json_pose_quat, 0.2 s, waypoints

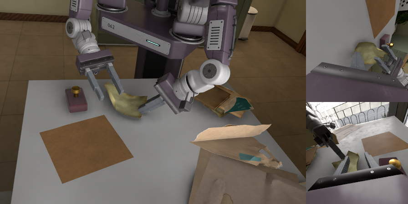R 488 136 53, 38 83 -41, 90 -44 -6, 56. L 446 235 17, 15 -65 -74, 17 -72 67, 0. Camera 1051 521 559, -73 -31 -61, -49 86 16
{"right": {"position": [0.488, 0.136, 0.053], "rotation": [0.308, -0.721, -0.432, -0.446], "gripper": 0.056}, "left": {"position": [0.446, 0.235, 0.017], "rotation": [0.356, 0.928, 0.106, 0.041], "gripper": 0.000}}

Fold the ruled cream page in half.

{"right": {"position": [0.487, 0.134, 0.062]}, "left": {"position": [0.446, 0.235, 0.014], "rotation": [0.353, 0.929, 0.107, 0.039]}}
